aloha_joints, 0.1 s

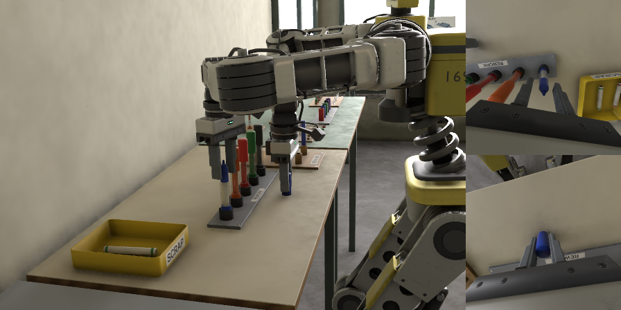R joints 87 16 -112 117 -103 71 -75, 294 -20 25, 0 0 -100, 3 100 0, 23. L joints 87 46 -92 114 -93 87 -133, 395 163 117, 0 0 -100, 36 93 0, 40. Torso joints 379. Base. Camera 73 1201 464, 27 -92 -28, -96 -26 -5
[1.526, 0.804, -1.610, 1.995, -1.627, 1.520, -2.321, 0.36, 1.526, 0.286, -1.959, 2.050, -1.803, 1.234, -1.305, 0.21, 0.379, 0.000, 0.000, 0.000]

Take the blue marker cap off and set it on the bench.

[1.526, 0.804, -1.610, 1.995, -1.627, 1.521, -2.321, 0.00, 1.526, 0.286, -1.959, 2.050, -1.802, 1.234, -1.305, 0.43, 0.379, 0.000, 0.000, 0.000]
